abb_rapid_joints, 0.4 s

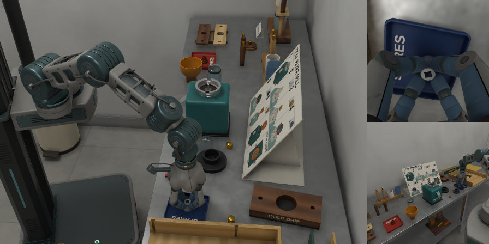R joints 92 -50 56 69 0 55 -76, 419 -497 34, 0 0 -100, 83 56 0, 18, tips 0 -18 158, 18 0 158, 0 18 158, -18 0 158. Torso joints 584. Base. Camera 288 -1358 1057, 11 76 -64, 98 -18 -3
MoveAbsJ [92.1,-49.9,56.4,68.7,0.0,55.0,-76.1], vmax, fine, tool0;
g_MoveTo 17.5;
Set_thumb [0.0,-18.0,157.7];
Set_index [18.3,0.0,158.2];
Set_middle [0.0,18.5,158.2];
Set_ring [-18.2,0.0,158.0];
Set_torso [583.8];
Set_base [0.0,0.0,0.0];

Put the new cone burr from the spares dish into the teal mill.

MoveAbsJ [93.6,-53.3,51.4,69.9,0.0,58.8,-74.2], vmax, fine, tool0;
g_MoveTo 0.0;
Set_thumb [0.0,3.3,146.1];
Set_index [-11.5,0.0,138.7];
Set_middle [0.0,-9.9,140.1];
Set_ring [11.8,0.0,138.5];
